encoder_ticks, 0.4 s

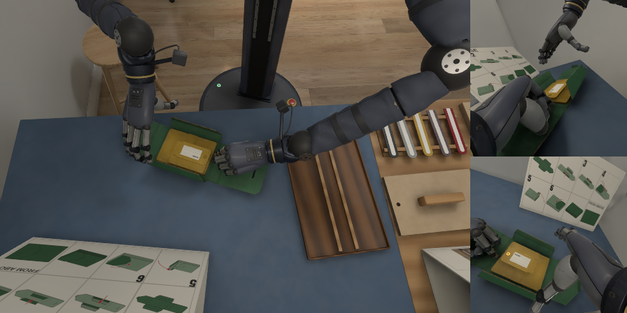R joints 30 41 -46 118 26 -74 64, 505 -131 885, 2 26 -97, 100 -5 1, 96, tips 15 -34 108, 21 127 108, 4 129 110, -12 129 106, -29 121 88. L joints 66 34 -117 84 52 25 36, 498 1 809, 1 -65 -76, -54 64 -55, 0, tips 21 -44 80, 17 -51 125, 6 -43 74, -10 -40 66, -22 -39 60. Torso joints 720. Base. Camera 751 107 1501, -35 -9 -93, -26 96 1
2386,2512,1522,3395,2343,1212,2771,96,15,-34,108,21,127,108,4,129,110,-12,129,106,-29,121,88,2804,2438,722,3002,2635,2332,2453,0,21,-44,80,17,-51,125,6,-43,74,-10,-40,66,-22,-39,60,720,0,0,2048

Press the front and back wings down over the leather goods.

2343,2500,1506,3338,2297,1285,2765,96,15,-21,116,21,121,113,4,123,113,-12,127,108,-29,122,87,2802,2436,719,2997,2635,2330,2454,0,21,-44,80,16,-52,125,6,-43,74,-10,-39,67,-22,-39,60,720,0,0,2048
